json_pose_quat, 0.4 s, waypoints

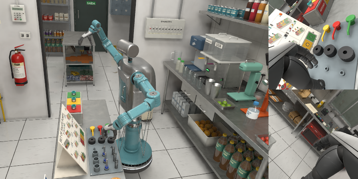R 403 -408 487, 0 0 -100, 100 0 0, 96, tips 15 -12 123, 21 106 124, 4 106 125. L 406 579 108, 0 -1 -100, -71 71 -1, 41, tips 15 -19 124, 24 -75 125, 6 -75 125. Base. Camera 731 1739 1039, -34 -84 -42, -94 34 8
{"right": {"position": [0.403, -0.408, 0.487], "rotation": [0.001, -0.707, -0.707, 0.001], "gripper": 0.096, "thumb": [0.015, -0.012, 0.123], "index": [0.021, 0.106, 0.124], "middle": [0.004, 0.106, 0.125]}, "left": {"position": [0.406, 0.579, 0.108], "rotation": [0.002, 0.383, -0.924, 0.005], "gripper": 0.041, "thumb": [0.015, -0.019, 0.124], "index": [0.024, -0.075, 0.125], "middle": [0.006, -0.075, 0.125]}, "base": [0.000, 0.000, 0.000]}

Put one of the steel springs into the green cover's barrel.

{"left": {"position": [0.388, 0.619, 0.085], "rotation": [0.002, 0.373, -0.928, 0.000]}}
